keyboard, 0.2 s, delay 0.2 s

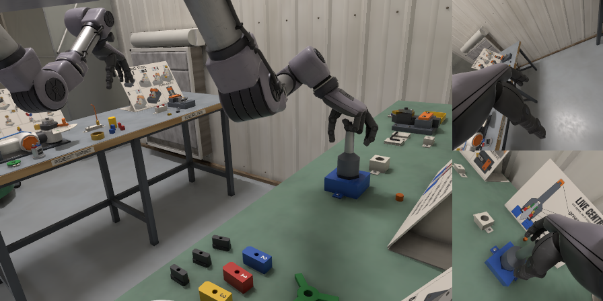R 298 311 827, 0 100 0, 92 0 -38, 70, tips 15 4 125, 24 89 126, 5 89 125, -11 40 66, -27 38 59. L -375 161 1137, 0 100 0, -29 0 -96, 96, tips 15 12 123, 26 -105 124, 5 -106 125, -16 -106 122, -40 -102 103. Base. Camera 455, -3 36 93, 100 8 0

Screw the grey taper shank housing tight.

R> d1 f6 s1 i9 q8 j1
